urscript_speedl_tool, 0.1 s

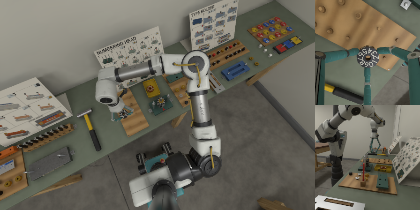R -204 774 240, 0 100 0, 48 0 -88, 45, tips 0 -27 199, 26 15 199, -25 14 199. Camera 868, 0 93 36, 100 0 0

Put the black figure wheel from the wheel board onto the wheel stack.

speedl(in_tool([0.166, 0.020, -0.109, 0.00, 0.00, 0.00]), a=5)
rq_move(211)
set_thumb([0.000, 0.000, 0.000])
set_index([0.000, 0.000, 0.000])
set_middle([0.000, 0.000, 0.000])
